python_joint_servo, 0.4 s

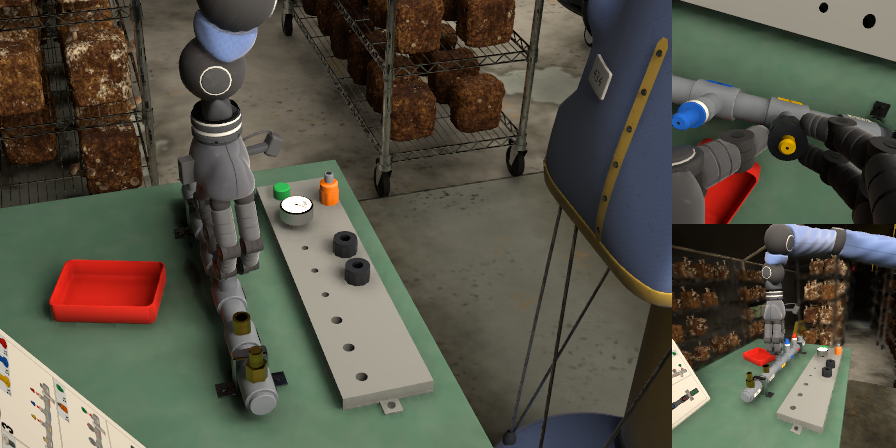R joints 113 17 -103 104 -78 19 74, 709 46 87, 1 1 -100, -22 98 1, 24, tips 0 -23 176, 15 23 178, -15 23 178. Torso joints 570. Camera 832 1075 862, -21 -79 -58, -97 25 1
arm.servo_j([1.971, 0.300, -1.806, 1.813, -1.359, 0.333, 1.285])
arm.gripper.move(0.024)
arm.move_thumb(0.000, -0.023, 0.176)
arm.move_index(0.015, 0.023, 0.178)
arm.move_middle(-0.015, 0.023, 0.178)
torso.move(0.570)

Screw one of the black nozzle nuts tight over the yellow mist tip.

arm.servo_j([1.970, 0.301, -1.803, 1.821, -1.361, 0.328, 2.025])
arm.gripper.move(0.009)
arm.move_thumb(0.000, 0.002, 0.164)
arm.move_index(0.015, 0.002, 0.170)
arm.move_middle(-0.015, 0.001, 0.170)
